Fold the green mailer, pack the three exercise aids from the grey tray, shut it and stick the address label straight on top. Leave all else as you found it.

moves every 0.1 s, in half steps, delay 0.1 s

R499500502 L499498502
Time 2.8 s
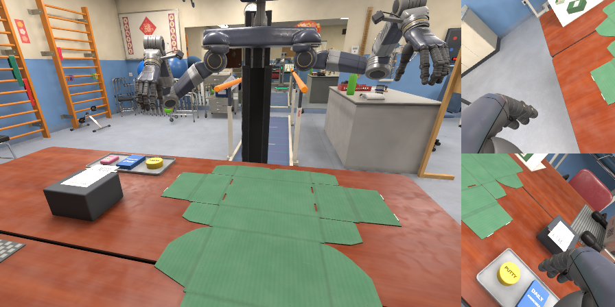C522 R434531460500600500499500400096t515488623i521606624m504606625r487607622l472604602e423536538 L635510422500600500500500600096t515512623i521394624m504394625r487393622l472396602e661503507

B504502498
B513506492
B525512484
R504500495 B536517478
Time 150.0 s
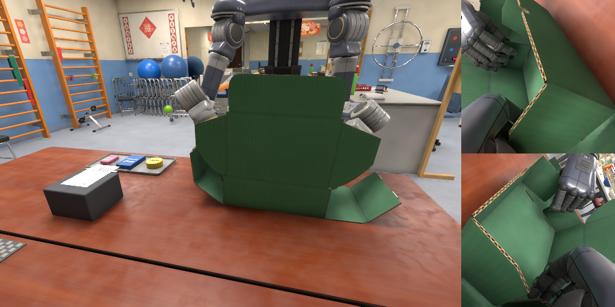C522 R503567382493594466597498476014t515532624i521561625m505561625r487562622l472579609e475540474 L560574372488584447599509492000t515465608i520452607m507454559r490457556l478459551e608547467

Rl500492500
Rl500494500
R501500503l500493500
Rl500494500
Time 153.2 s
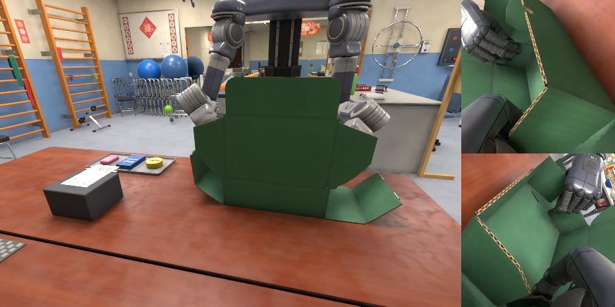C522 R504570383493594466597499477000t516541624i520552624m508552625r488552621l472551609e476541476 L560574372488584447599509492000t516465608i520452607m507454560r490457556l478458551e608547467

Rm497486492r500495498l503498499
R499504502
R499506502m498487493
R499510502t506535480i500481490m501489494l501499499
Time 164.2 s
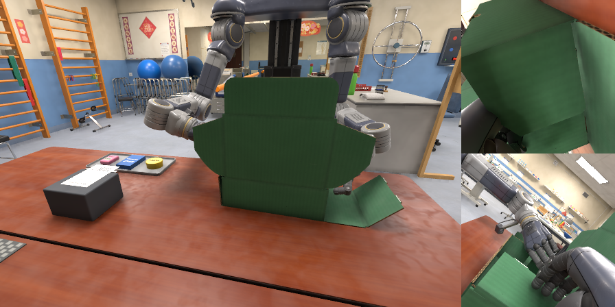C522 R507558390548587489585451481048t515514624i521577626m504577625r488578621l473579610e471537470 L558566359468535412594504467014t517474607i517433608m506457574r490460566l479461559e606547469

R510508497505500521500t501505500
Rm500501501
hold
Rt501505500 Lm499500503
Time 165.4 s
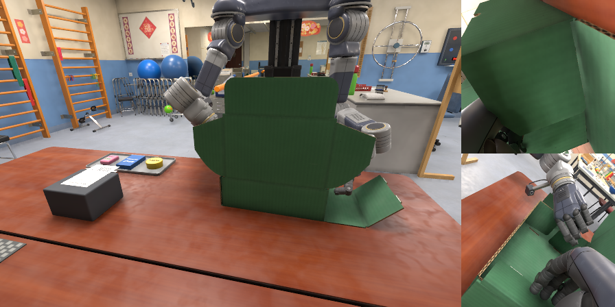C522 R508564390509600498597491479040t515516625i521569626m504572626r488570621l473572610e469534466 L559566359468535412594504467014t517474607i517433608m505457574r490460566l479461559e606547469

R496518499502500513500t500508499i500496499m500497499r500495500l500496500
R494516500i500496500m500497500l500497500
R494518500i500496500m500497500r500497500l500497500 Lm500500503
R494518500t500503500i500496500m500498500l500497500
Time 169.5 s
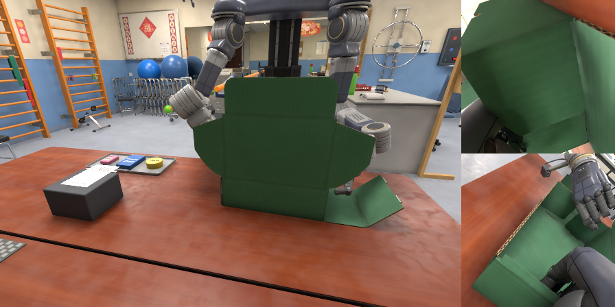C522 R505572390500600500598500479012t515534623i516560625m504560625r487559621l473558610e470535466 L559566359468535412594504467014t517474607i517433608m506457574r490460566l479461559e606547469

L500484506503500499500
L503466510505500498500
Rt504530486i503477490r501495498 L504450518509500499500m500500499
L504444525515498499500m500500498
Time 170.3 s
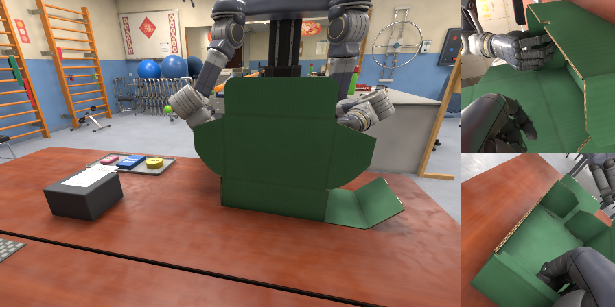C522 R505572389500600500598500478008t517535622i526558625m505558624r488557621l473558610e470535466 L557552367472553420596510474014t517474607i517433608m507457575r490460566l479461559e606547471

L473490529527480514500
L473490529527480514500
L472492530529480515500
L473492529529480515500
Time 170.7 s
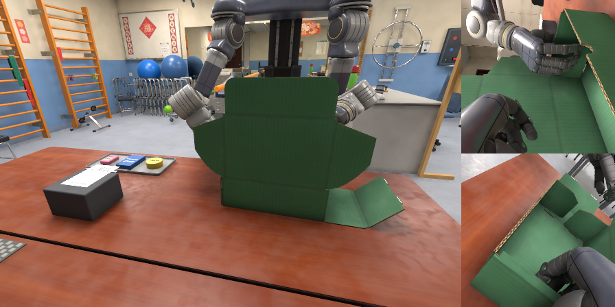C522 R505572389500600500598500478008t517535622i526558625m505558624r488557621l473558610e470535466 L552550374478567429597524492014t517474607i517433608m507457575r490460566l479461559e604547475

L473490529527480514500
L475490529527482514500
L475492529529482515500
Ri493480490r501495498 L473492529529480515500
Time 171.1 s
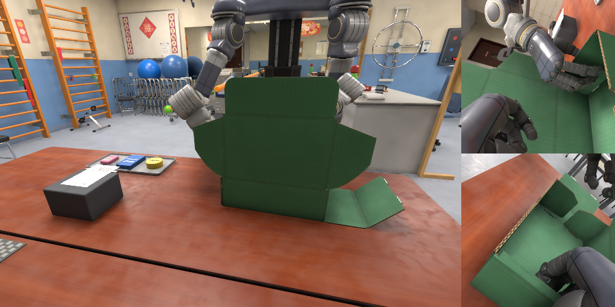C522 R505572389500600500598500478008t517535622i526558625m505558624r488557621l473558610e470535466 L546549381480579442594533513014t517474607i517433608m507457575r490460566l479461559e604547477

L473492527527480514500
L475492527527480514500
L475492527529480515500
L475492527529480515500
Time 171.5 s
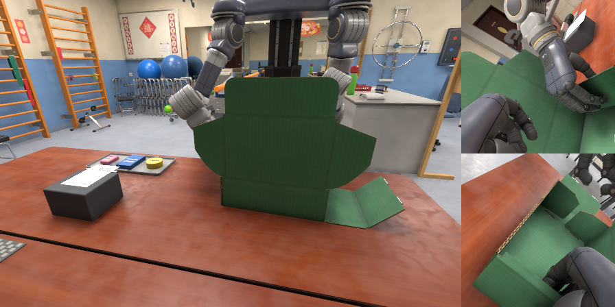C522 R505572390500600500598500479008t515536622i517558624m504558624r488557621l473558610e470535466 L540547387479588457586537534014t517474607i517433608m507457575r490460566l479461559e605547477

L476492525529480515500
L476492525527482514500
L479494524524484511500
L483496519520486509500
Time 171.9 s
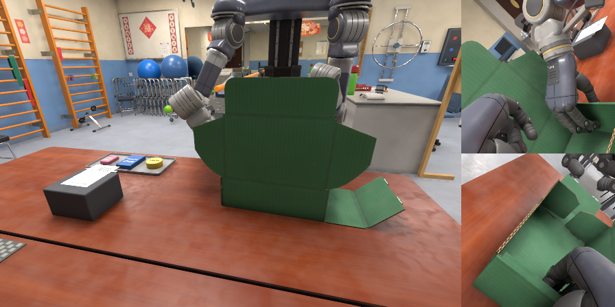C522 R505572390500600500598500479007t515536622i517558624m504558624r488557620l473558610e470535466 L534546394476593473576536554014t517474607i517433608m507457575r490460566l479461559e607547474

L490498511511492506500
Rt503528487i503479491 L499498504
hold
L502500501
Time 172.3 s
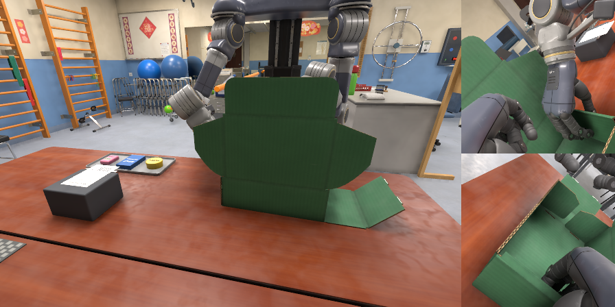C522 R505572390500600500598500479008t516536622i520558624m505558624r488557620l473558610e470535466 L532545396474594478572534560014t517474607i517433608m507457575r490460566l479461559e607547472

hold
Rt501528487i498481491 Li500499500
Lt513493502i499492503m499500505r500500501
Lt536476500i500466509m498489531r500502515l500501506
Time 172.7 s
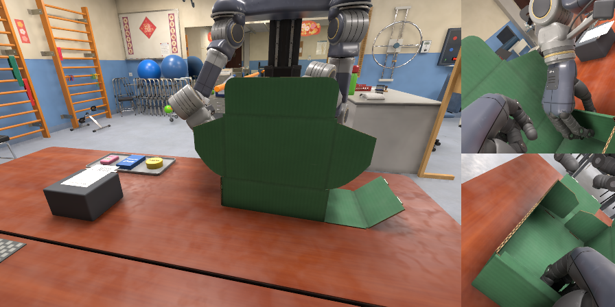C522 R505572390500600500598500479007t516535622i518558624m505558624r489556620l473558610e470535466 L533545396474594478572534560015t518474607i517432608m506457575r490460566l479461559e607547472

Ri503479490 Lt546458489i502441500m497446550r497477547l496493529
Lt534446475i509440486m498403527r493425547l487459543
Lt506446467i509462481m500406491r493397510l479424521
Rt501528487i499481491r500496498 Lt489462475i507488490l484430496
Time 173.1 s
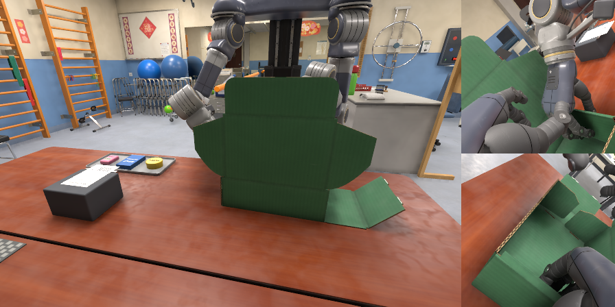C522 R505572390500600500598500479007t516535622i521558624m505558624r489556620l473558610e470535466 L533545396474594478572534560036t571424592i522366605m503380624r485410622l468438602e607547472

Lt491483486i503496495m501489492r500477488l495469489
Lt494499501i498508509m500508507r500499499l500491493
Lt497514511i491537525m499548521r501526515l501505504
Lt489527515i491570528m500589499r504568511l506534512
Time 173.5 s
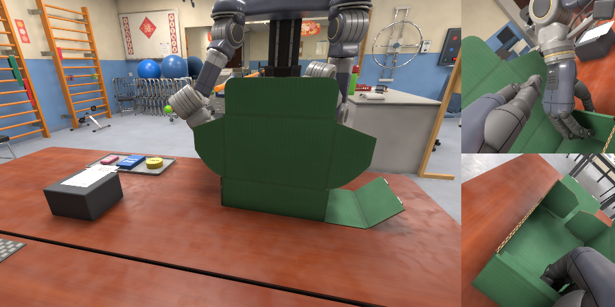C522 R505572390500600500598500479007t516536622i520558624m505558624r488556620l473558610e470535466 L533545396474594478572534560023t559399576i524364605m504359613r483364606l459385592e607547473

Lt479539509i496578514m502586465r506590476l515570495
Lt468543496i499550501m503550453r505565450l516565465
Lt476531494i500522497l504536458
Lt487515495l505507477
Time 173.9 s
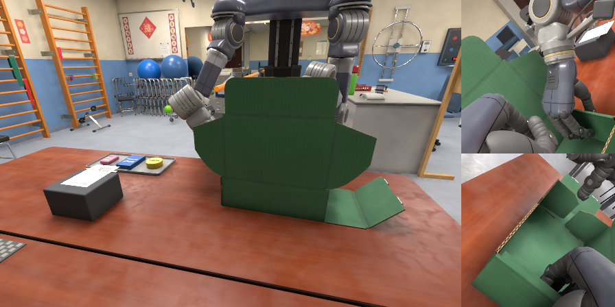C522 R505572390500600500598500479007t516536622i520558624m505558624r488556620l473558610e470535466 L533545396474594478572534560000t531445585i517445626m506455583r489459578l473460576e607547473

Li500503499m500501494r501501494l504500494
L497500503t499502499i500503499r501500496l502500496
L474502508503494499500t497503499i500504499m500500497
L446504515503488497500
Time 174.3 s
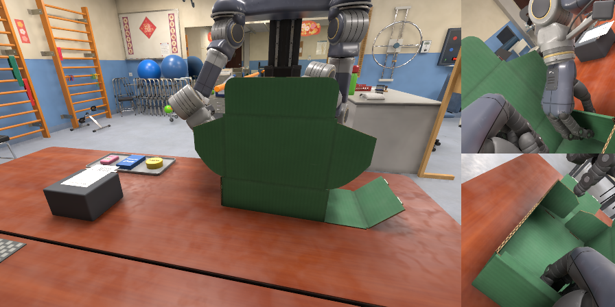C522 R505572390500600500598500479007t516536622i520558624m505558624r488556620l473558610e470535466 L532546396474594478572534561000t523454581i517450625m506457575r490460567l478462561e607547472

L424506522503486497500e511496410
L413508524505484498500e497488389
L425518520505484498500e482484409
R501506503t500527488i500480491 L441526517503488499500
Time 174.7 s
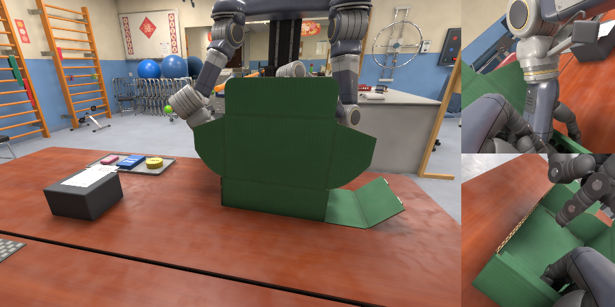C522 R505572390500600500598500479007t516536622i520558624m505558624r488556620l473558610e470535466 L515548400479595478565530570000t521456581i517452625m506457574r490460566l478462559e608546454

R501512503 L469536510
R501520503 L492542504500498500500
R501526503 L504538501
R503528503i499483492m499495498r500498500 L506530500
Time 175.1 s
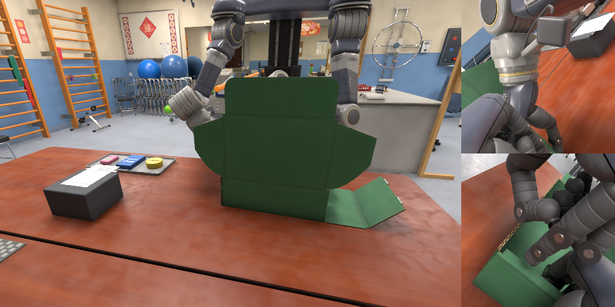C522 R505573390500600500598500478003t515536622i521555623m505555622r488554619l473558610e470535466 L509556402481596478562529573000t521456581i517452625m506457574r490460566l478462559e605545450

R503526503t504530485i499485493m500496499r500500501 L508526496
L510532497
R503522503 L514544497
L515552495
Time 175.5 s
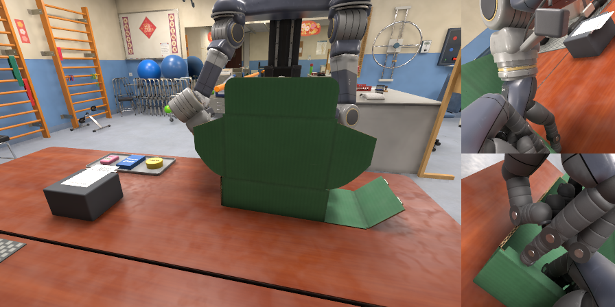C522 R505574390500600499598500478003t516537621i524555624m505556623r488555620l473558610e470535466 L510558402479595476562532572000t521456581i517452625m506457574r490460566l478462559e607546455

L513550494
hold
L510550491507496492500
hold
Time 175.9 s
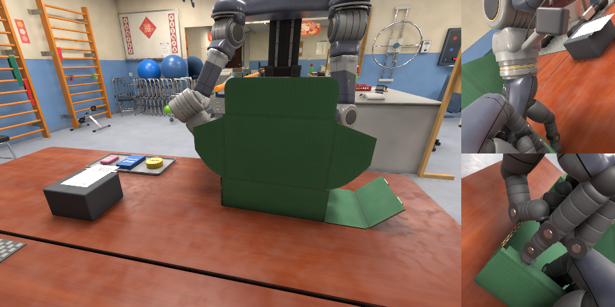C522 R505574390500600499598500478003t515537621i523556624m505556623r488556621l473558610e470535466 L510559403477594475562534571000t521456581i517450625m506457574r490460566l478462559e607546459

Li500503499
hold
Rt503522491i497488495m500496498r500498499
R506512502t501508497i499496498m500499499r500499500e495500502 Li501504499
R508504501t500499500i501501500m500501500r500501500l500501500
R509498499t500498500i501502500m500502500r500503500l500503500
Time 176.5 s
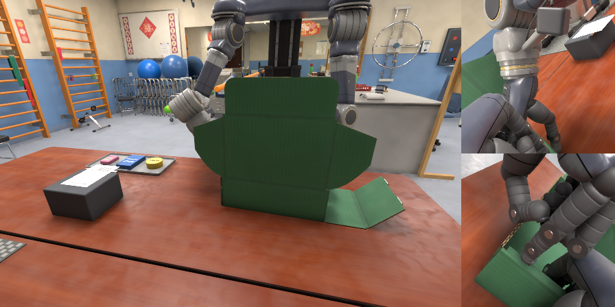C522 R505574390500600499598500478004t515537622i522556624m505556623r488556621l473558610e470535466 L510559403476594475562534571000t521456581i517451625m506457574r490460566l478462559e608547459

R509492499t501498499i501503500m500503500r500504500l500504500 L509546493i500502499
R507492498t501498499i501504500m500505500r500505500l500505500 L506530496
Rt501489501i500513501m500514501r500510500l501512500 L503508497
Rt500485502i499515502m500515502r500515501l499515500 L501484496
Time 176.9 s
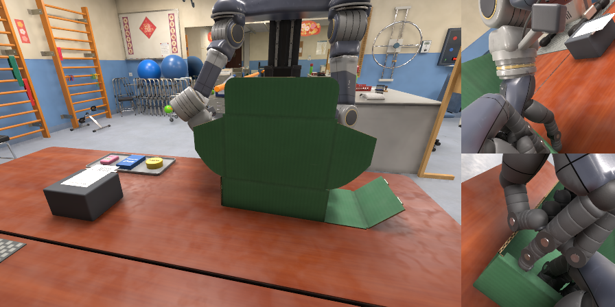C522 R506573390500600500598500478014t515531622i524559624m505559623r488560621l473562610e469535466 L510559402478595476562532572000t521456581i518452625m506457574r490460566l478462559e607547457

Rt500488502i498512501l499512500 L505460498
Rt500496501i498505500r499507501 L532448494501508496500i500499500
Ri498502500m500502501 L560456486504518495500i499496501
Rr500502500 L580472478504524495500
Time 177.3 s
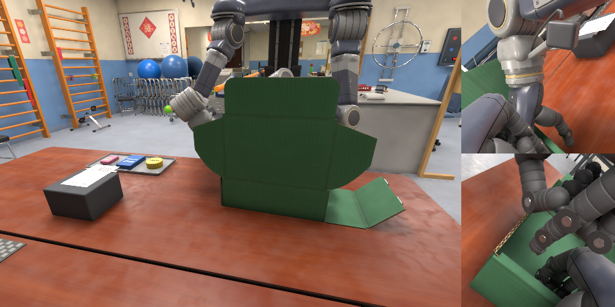C522 R506573389500600500598500479042t515517624i522574625m505574625r488574622l472577610e469535466 L513552401481596479564528572000t521457581i518455623m506457574r490460566l478462559e606546452

L588484474504526495500
L590488473504526495500i500498501
L588488474504526495500e517498506
L578492477503524497500e519496490
